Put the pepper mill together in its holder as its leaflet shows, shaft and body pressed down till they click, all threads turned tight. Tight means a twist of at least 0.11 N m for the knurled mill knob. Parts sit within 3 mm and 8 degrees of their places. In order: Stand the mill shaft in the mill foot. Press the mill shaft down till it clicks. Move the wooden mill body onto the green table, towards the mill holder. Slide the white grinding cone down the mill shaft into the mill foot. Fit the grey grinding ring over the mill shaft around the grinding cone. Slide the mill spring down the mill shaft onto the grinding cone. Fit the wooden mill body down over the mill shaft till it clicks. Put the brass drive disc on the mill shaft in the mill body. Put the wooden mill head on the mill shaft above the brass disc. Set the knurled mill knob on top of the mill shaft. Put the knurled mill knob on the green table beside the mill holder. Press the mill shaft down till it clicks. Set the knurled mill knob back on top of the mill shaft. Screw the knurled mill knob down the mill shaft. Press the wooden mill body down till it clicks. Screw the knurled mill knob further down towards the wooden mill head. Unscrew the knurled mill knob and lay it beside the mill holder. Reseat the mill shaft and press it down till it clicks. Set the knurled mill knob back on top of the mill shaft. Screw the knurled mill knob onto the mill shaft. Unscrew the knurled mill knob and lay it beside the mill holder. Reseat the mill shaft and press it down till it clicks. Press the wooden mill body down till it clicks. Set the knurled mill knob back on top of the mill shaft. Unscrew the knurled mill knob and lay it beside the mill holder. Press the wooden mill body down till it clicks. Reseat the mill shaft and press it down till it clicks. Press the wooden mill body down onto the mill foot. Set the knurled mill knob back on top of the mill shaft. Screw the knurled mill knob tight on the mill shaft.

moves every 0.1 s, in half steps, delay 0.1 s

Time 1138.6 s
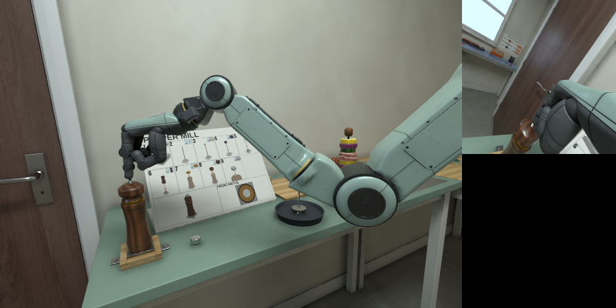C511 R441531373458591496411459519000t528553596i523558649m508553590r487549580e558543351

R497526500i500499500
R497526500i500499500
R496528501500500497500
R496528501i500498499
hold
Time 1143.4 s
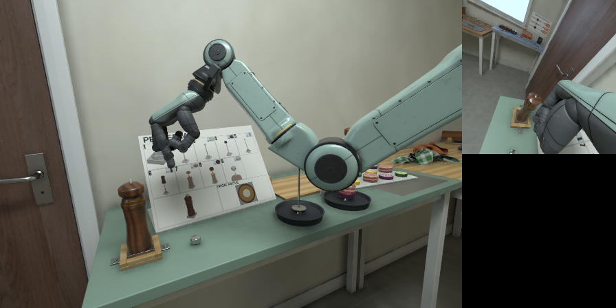C511 R464527378500599486400500501000t526551618i522575653m508552605r487549580e550530364

Rt495443519i506536497m501562534
Rt498469503i506523496m502547511
Rt500488498i504512497m501521500
Rt500496499
hold
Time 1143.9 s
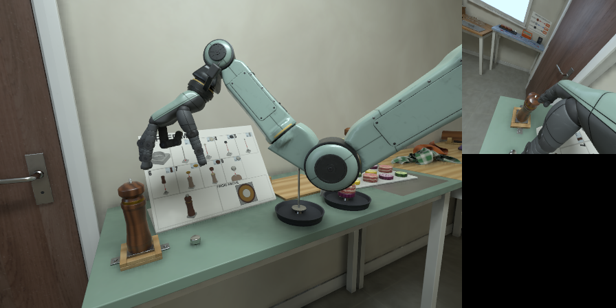C511 R464527378500599486400500501113t520490648i530622650m508622651r487549580e550530364

R501502502t500502501i500498500m500499500
R507520505504500499500t500506501i500494500m500494500
R514540507507502499500t500510501i500492500m500491500
R518562508508502501500t500511501i501492499m500489500
R519578510508502501500i501492499m500489500
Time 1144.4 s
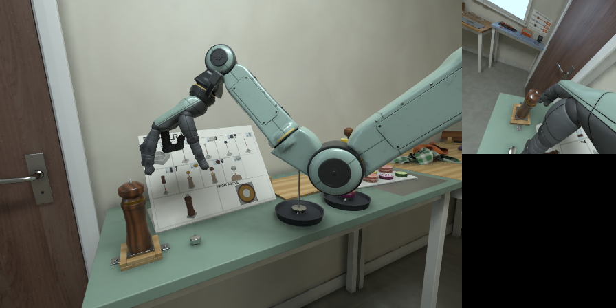C511 R466533379500599489400500502104t520494649i530616650m508619650r487549580e555536361

R519590510508500501500t500506500i500490500m500489500
R516596510510500499500t500503499i500490500m500489500
R515592508507500499500t500502498i500489500m500489500
R512582508506498500500t500505499i500489500m500489500
R508566506506498500500t500508500i500489500m500489500
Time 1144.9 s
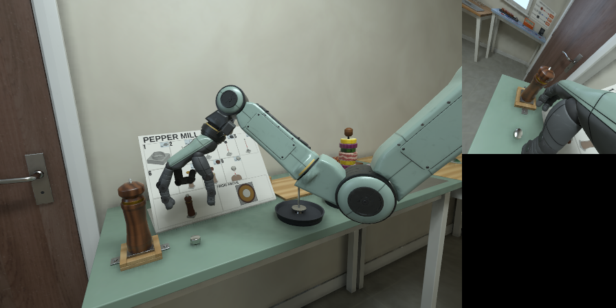C511 R471555382500600496400500502080t520503649i531602650m508603650r487549580e565546357

R507554505506500500500t499510500i500489500m500489500
R505540503t500511500i500495500m500493500
R504526502t500510500i500495500m500495500
R503512500t500510500i500497500m500496500
Rt500505500i500499500m500499500
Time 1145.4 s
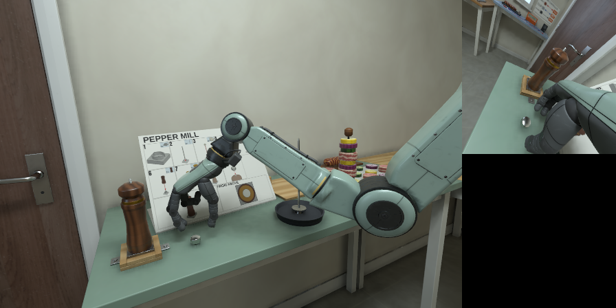C511 R472569383500600499400500502053t520517649i531589650m508589650r487549580e571551354

Rt500503499i500497499m500496499r500500499
R500500500502498499500t500501500i500499500m500499500
Rt500504500
R500498500500500500500t500502500m501500500
R500498500t500507499i500497500m500497499r500500498
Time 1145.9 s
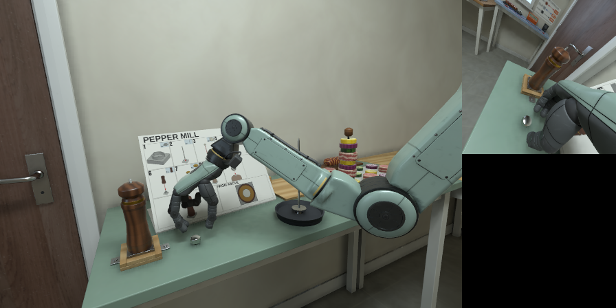C511 R473570383500600500400500501043t520523649i531586650m508586650r487549579e571551354

Rt500502500i500499500m501500500r500500501
R499502498i500501500m500501500
R498510489i500502500
R499518480i500501500
R500524482
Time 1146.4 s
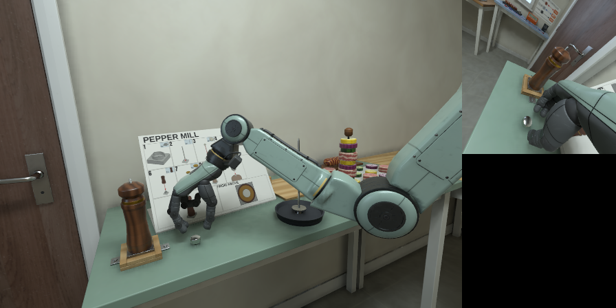C511 R472571382500600500400500501040t520527649i531586650m508586650r487549580e572552352

R501526489
R499524496
R500518500
hold
hold
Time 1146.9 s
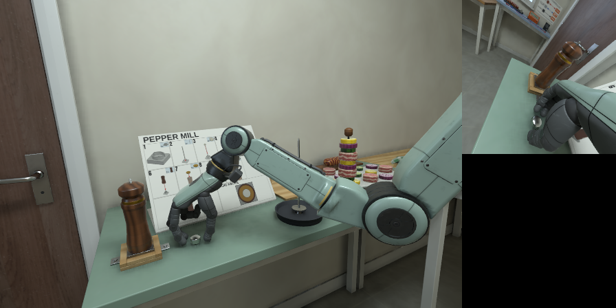C511 R472577380500600500400500501040t520527649i531586650m508586650r487549580e574554351

hold
Rt500504500i500497500m500497500
Rt500505500i500495500m500495500
Rt500505500i500495500
Rt500504500i500495500m500495500
Rt500504500i500495500m500495500
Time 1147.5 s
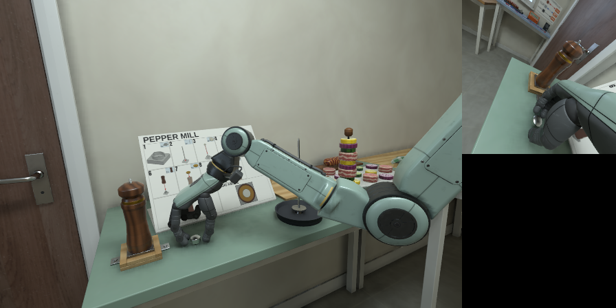C511 R472577380500600500400500501031t520531649i531581650m508582650r487549580e574554351

Rt500504500i500495500
Rt499504500i500495500m500495500
Rt499504500i500495500m500495500
Rt500504500i500495500m500495500
Rt500501500i500499500m499500500
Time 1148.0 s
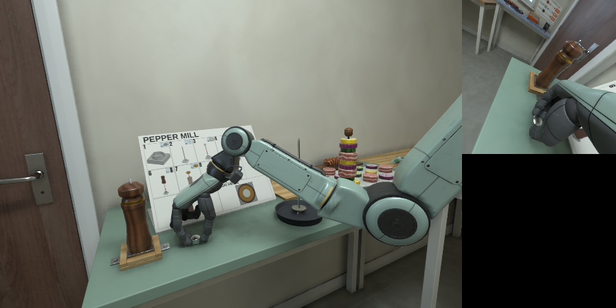C511 R472577380500600500400500501020t519536649i531575650m508575650r487549580e574554351

Rt501506498i499498499m500499499r500500499
Rt501511497i499496498m500497498r500500496
Rt501513496i499494498m500494498
Rt501510497m500495498r500500496
R500490500r500500497
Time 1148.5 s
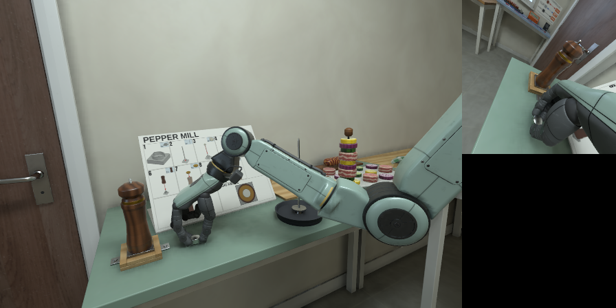C511 R472577380500600500400500501016t519538648i531574650m508574650r487549576e574554351

R500474500m500495498r500500497
R496458501500498500500i499494498r500500497
R491446505500494500500t501511497r500501497
R484434511500488500500
R473424518500480500500r500501497
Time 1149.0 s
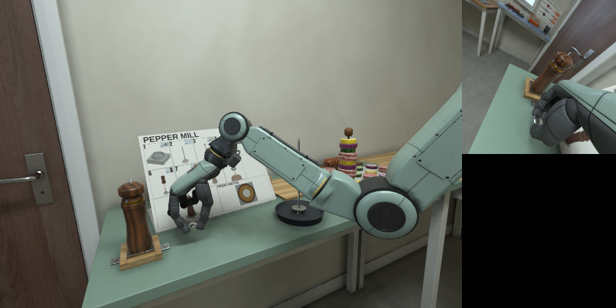C511 R471567380500600500400500498016t519538648i531573650m508574649r487549572e570551353

R466414521500476500500t501512497i499493498m499494498r500501497
R464408523500474500500r500501497
R461406523500472500500r500501498
R461406523498472501500
R460408518498472501500
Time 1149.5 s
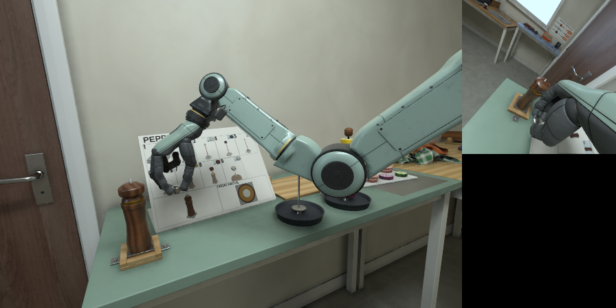C511 R460540387500600500404500470016t519538648i531573650m507573649r487551568e551530367

R459410514500468500500
R459416504500466500500
R459430493498466501500
R461452476498466501500
R462474462501466502500
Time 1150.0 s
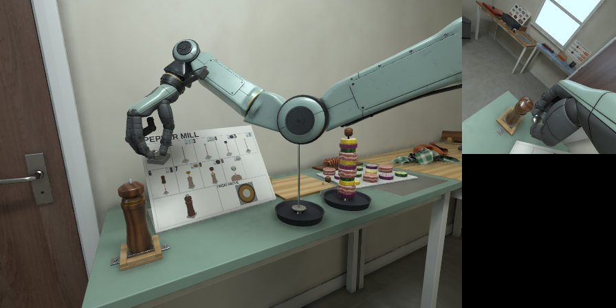C511 R450520387500600500417500444016t519538648i531573650m507573649r487551568e539507373

R466492451501466502500
R470506444500470500500
R476518450498476501500
R482528463500480503500
R489530478501488502500
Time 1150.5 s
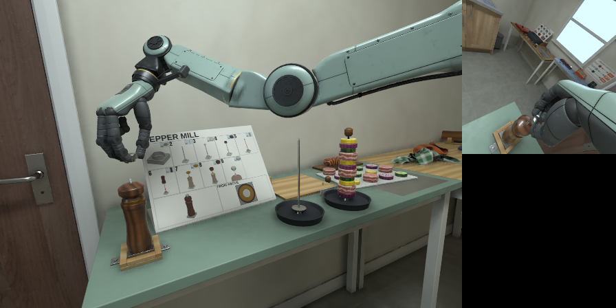C511 R441521374500600500437500423016t519538648i531573650m507573649r487551568e531493369

R495526491500496500500
R499518498
hold
hold
hold
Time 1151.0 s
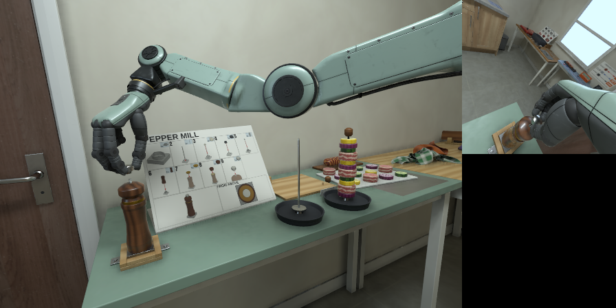C511 R440526372500600500439500420016t519538648i531573650m507573649r487551568e530493367

hold
hold
R500508500
R500516500
R500516500
R500512500
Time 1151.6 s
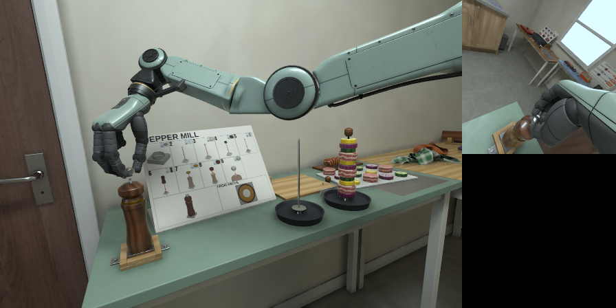C511 R440529372500600500439500420016t519538648i531573650m507573649r487551568e531494367

R500510500
R500506500
R500502500
hold
hold
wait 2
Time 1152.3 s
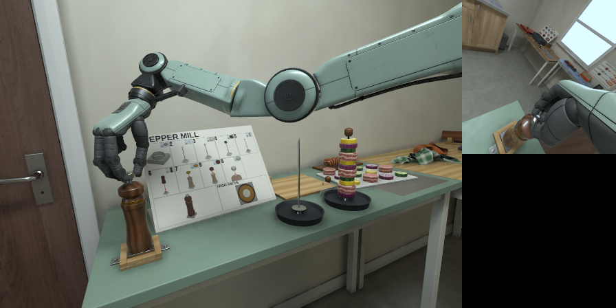C511 R440530372500600500439500421016t519538648i531573650m507573649r487551568e531495367

R500500500t500506499i499497499m500497499
Rt500499500i500499500m500499500
Ri500501500m500501500
Ri500501500
Rt500500499i500501500m500502500
Ri500502500
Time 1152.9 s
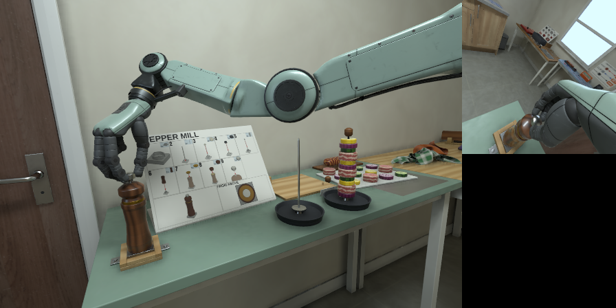C511 R440531372500600500439500420020t519536648i531575650m507575650r487551568e531495367

Rt500496500i500506500m500505500r500500501
Rt500492500i500509500m500508500r500498506
Ri499507500r500497508
Rt500497500r500498508
Rm501502500r500500506
Rr500500504
